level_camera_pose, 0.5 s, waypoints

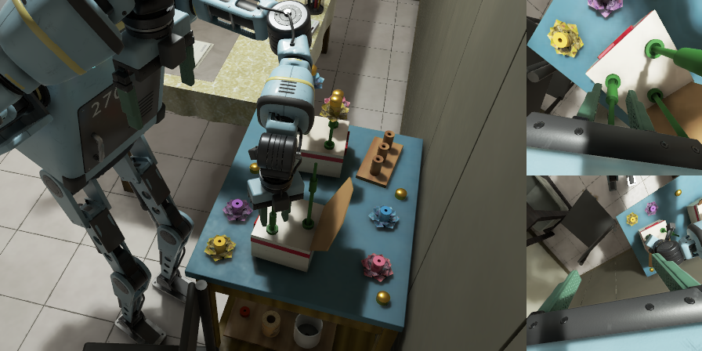R -145 496 601, 0 100 0, 54 0 84, 110. L 37 917 699, 0 100 0, 96 0 29, 38. Base. Camera 1055, 1 74 67, 100 -1 0
R464624400500600500554500584110 L509729425500600500596500529038 B500500500

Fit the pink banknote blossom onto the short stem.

L510714423499600500594501535047
